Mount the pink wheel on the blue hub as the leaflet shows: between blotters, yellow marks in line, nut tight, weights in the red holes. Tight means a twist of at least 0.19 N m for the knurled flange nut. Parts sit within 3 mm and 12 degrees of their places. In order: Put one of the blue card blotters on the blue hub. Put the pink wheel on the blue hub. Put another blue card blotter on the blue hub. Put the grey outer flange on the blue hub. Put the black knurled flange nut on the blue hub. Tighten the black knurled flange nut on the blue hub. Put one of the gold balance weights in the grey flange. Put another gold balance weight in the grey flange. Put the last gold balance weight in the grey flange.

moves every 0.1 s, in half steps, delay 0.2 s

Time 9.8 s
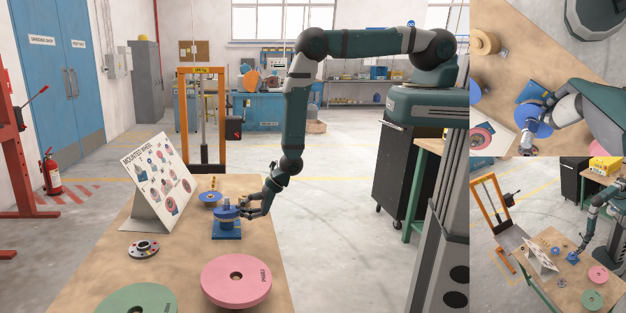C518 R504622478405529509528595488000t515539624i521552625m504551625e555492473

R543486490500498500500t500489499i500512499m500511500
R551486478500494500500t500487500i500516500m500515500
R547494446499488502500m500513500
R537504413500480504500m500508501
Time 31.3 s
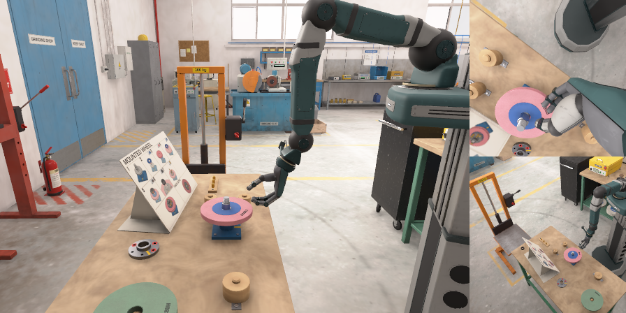C518 R516605476409540508539591487027t516525624i522568625m504567625e558472472

R507456390470522498500
R507458381468522497500
R507460377467524495500
R507460375466526492500
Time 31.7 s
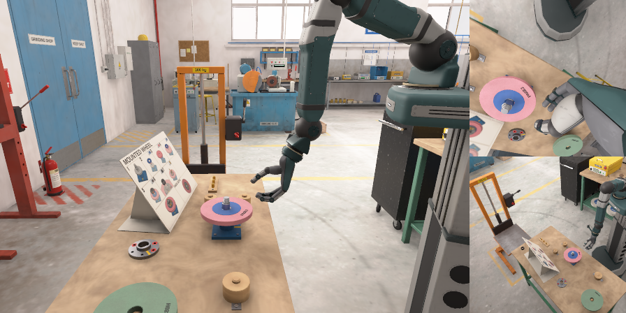C518 R518594458410542513536587467030t516524624i521569626m504570625e564459461

R506458374466526492500
R506456372467526490500
R506458372468528489500
R508458373467530486500
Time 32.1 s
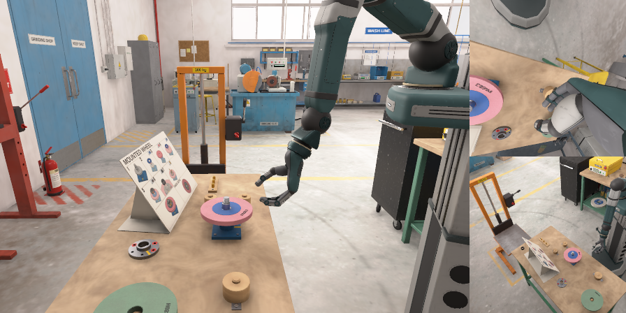C518 R519586434415550519531575442030t516524624i521569626m504570625e571452447

R507458375467530486500
R506456372468532484500
R507456375468532482500
R507456375468534482500
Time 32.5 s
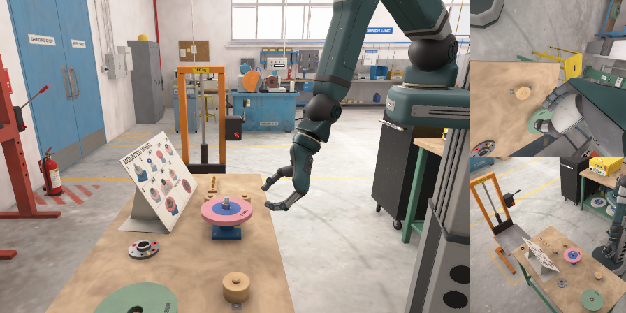C518 R521578409425562523523557421030t516524624i521569626m504570625e580446437

R507456375469534480500
R507458377470536479500
R507458377470538479500
R508458379470538479500
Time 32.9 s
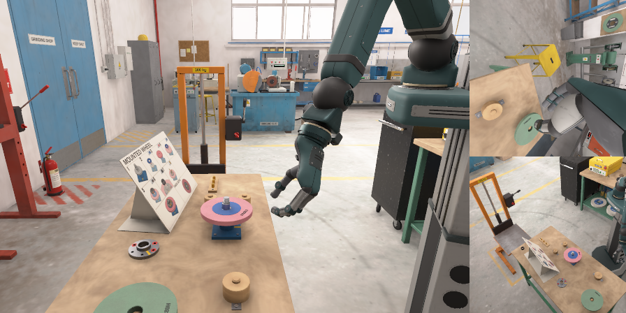C518 R523569384441577525507536407030t516524624i521569626m504570625e587444430

R508456379471538477500
R508456379472540475500
R507458381472540475500
R507458381472540475500
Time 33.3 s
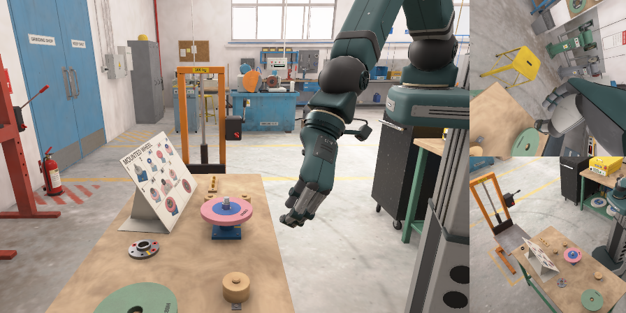C518 R524561359462590522484517403030t516524624i521569626m504570625e590447424

R506458383472540475500
R505460387473540476500
R505466400477536477500
R505472417480530481500
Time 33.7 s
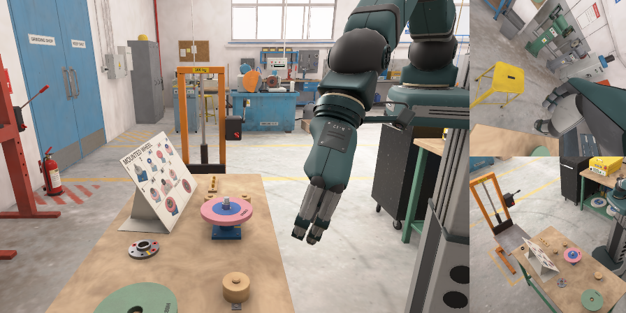C518 R526551332487599510455504411030t516524624i521569626m504570625e592457414

R503478441484522487500
R502486464491514492500
R503494484495506496500
R501498494
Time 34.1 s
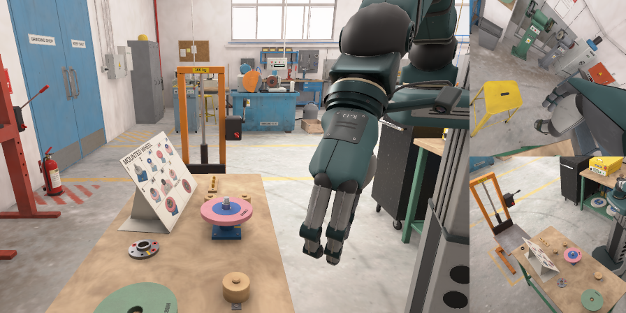C518 R527547318500600501441501420030t516524624i521569626m504570625e592465410

hold
hold
hold
B503500493
B509500482
